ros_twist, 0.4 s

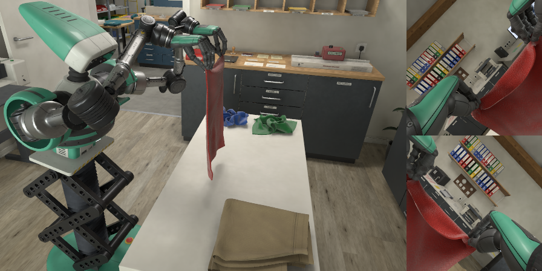R 507 94 1265, 55 4 -83, 78 32 53, 0, tips 14 38 125, 20 52 126, 4 55 126, -13 47 122, -28 49 109. L 488 315 1261, 55 5 -84, -82 20 -53, 0, tips 13 -43 124, 21 -45 124, 4 -52 126, -13 -47 122, -28 -49 109. Base. Camera 801 -826 1520, -28 84 -47, 95 32 2

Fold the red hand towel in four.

right_twist: {linear: {x: 0.000, y: 0.000, z: 0.000}, angular: {x: 0.00, y: 0.00, z: 0.00}}
right_gripper: {position: 0.000}
right_thumb: {thumb_x: 0.000, thumb_y: 0.000, thumb_z: 0.000}
right_index: {index_x: 0.000, index_y: 0.000, index_z: 0.000}
right_middle: {middle_x: 0.000, middle_y: 0.000, middle_z: 0.000}
right_ring: {ring_x: 0.000, ring_y: 0.000, ring_z: 0.000}
right_little: {little_x: 0.000, little_y: 0.000, little_z: 0.000}
left_twist: {linear: {x: 0.000, y: 0.000, z: 0.000}, angular: {x: 0.00, y: 0.00, z: 0.00}}
left_gripper: {position: 0.000}
left_thumb: {thumb_x: 0.000, thumb_y: 0.000, thumb_z: 0.000}
left_index: {index_x: 0.000, index_y: 0.000, index_z: 0.000}
left_middle: {middle_x: 0.000, middle_y: 0.000, middle_z: 0.000}
left_ring: {ring_x: 0.000, ring_y: 0.000, ring_z: 0.000}
left_little: {little_x: 0.000, little_y: 0.000, little_z: 0.000}
cmd_vel: {linear: {x: 0.000, y: 0.000}, angular: {z: 0.000}}
